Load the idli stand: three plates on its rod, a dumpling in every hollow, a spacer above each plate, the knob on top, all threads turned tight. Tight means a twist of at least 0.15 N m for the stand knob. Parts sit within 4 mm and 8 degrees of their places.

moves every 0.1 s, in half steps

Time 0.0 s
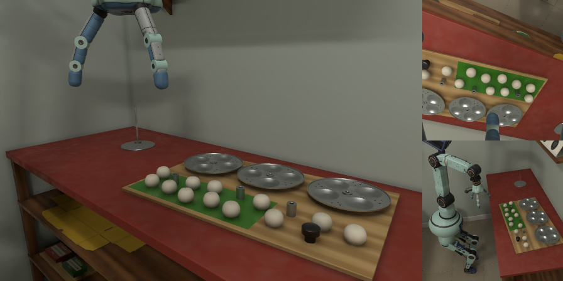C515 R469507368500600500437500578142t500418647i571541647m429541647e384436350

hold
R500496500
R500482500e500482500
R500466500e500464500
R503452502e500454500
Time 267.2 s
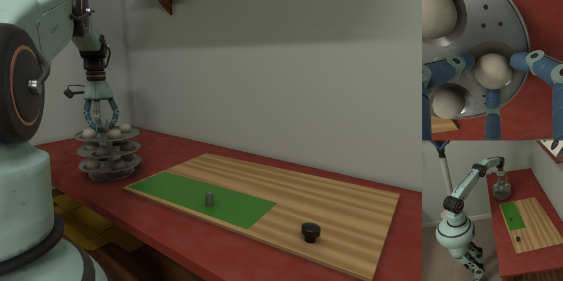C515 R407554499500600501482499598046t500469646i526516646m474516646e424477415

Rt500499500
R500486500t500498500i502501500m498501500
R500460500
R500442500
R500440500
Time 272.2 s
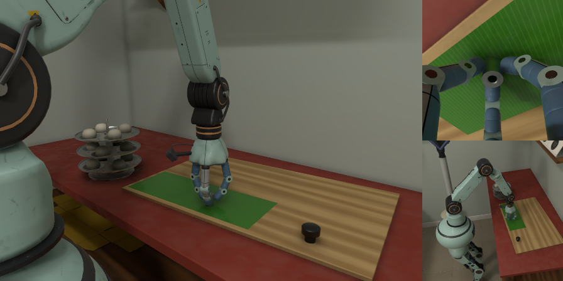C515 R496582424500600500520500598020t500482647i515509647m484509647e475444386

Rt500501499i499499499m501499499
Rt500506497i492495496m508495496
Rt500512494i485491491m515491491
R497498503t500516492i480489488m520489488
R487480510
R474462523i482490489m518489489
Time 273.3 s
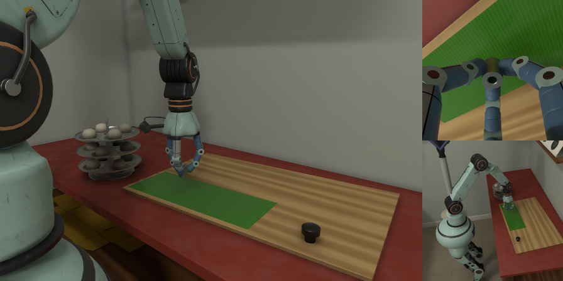C515 R477567440500600500520500598016t500484646i513508646m486509646e461438386

R427450565
R427444565
R427442565
R425448568
R422456565
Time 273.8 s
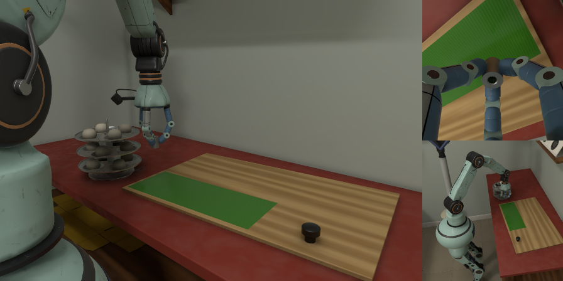C515 R456553457500600500520500598016t500484646i513508646m486509646e450437389

R420460567
R417462567
R416464566
R416466566
R417466567
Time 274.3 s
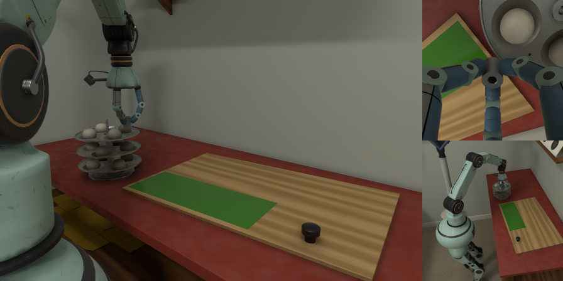C515 R433542475500600500520500598016t500484646i513508646m486509646e439443396

R419468565
R427474559
R441484547
R466492526
hold
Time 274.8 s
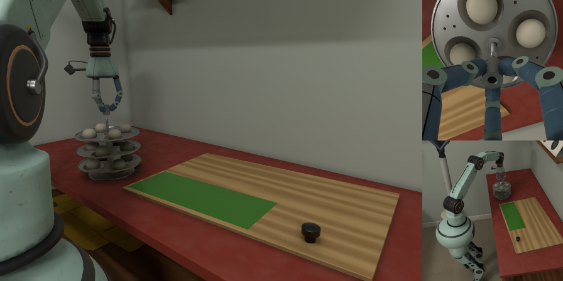C515 R416536488500600500520500598016t500484646i513508646m486509646e430454404

hold
hold
R499512502500500497500
R499524502
R500526500500500497500
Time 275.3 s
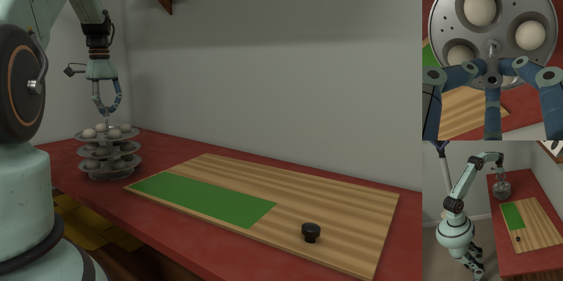C515 R415538488501600500520500598016t500484646i513508646m486509646e429455405

R501522498
hold
R500504500m518488489
hold
hold
R500522500
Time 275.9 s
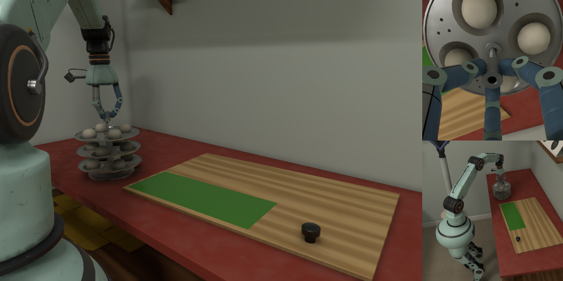C515 R416541488502600500520500598016t500484646i513508646m485508646e429456405

R500544500
R500546500
R500534500t500511495i487492493m514491492
R500516500t500504498i496497498m505497498
Rt500499500i501501500m499500500
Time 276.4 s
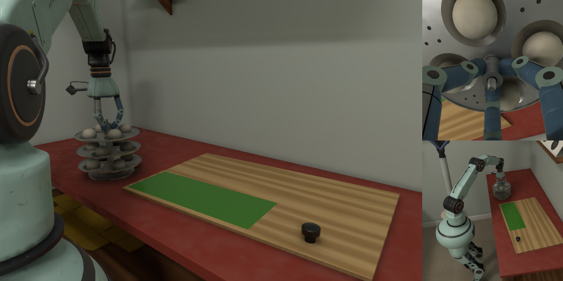C515 R416551488502600500520500598017t500484646i513508646m485508646e429459407

R500500500t500497500i503502500m497502500
Rt500495500i504502500m496502500
Rt500494500i505503500m495503500
Rt500496500m497502500
hold
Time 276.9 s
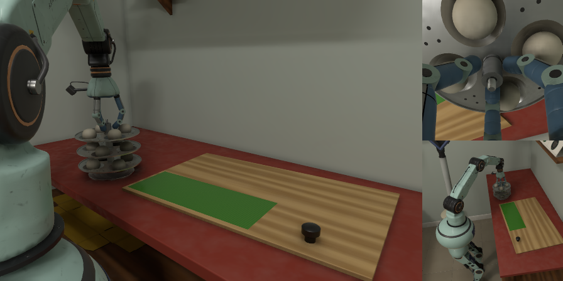C515 R416551488502600500520500598029t500477647i519511646m480511647e429459407

R500494500t500498500i503501500m498501500
R500468500i502501500
R501442498t500494500i505503500m495503500
R512444489500498500500t500491500i508505500m493504500
R526464477500496500500i507504500
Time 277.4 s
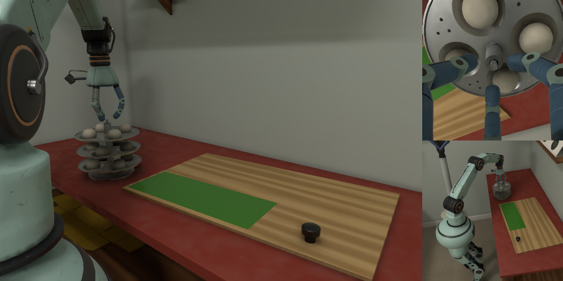C515 R417541487502600500520500598040t500472647i524514646m476514647e430454405

R552482458500492500500
R573496441499488502500
R584502431499484502500
R585506430498484499500
R584508429498486499500
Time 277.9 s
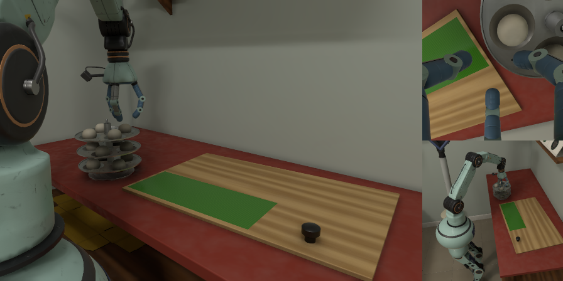C515 R436540472501600500508500600049t500467647i528517647m472516647e440440393

R584512429498486499500
R585512430500484500500
R584512432499484502500
R584514431497486500500
R584518431498486499500
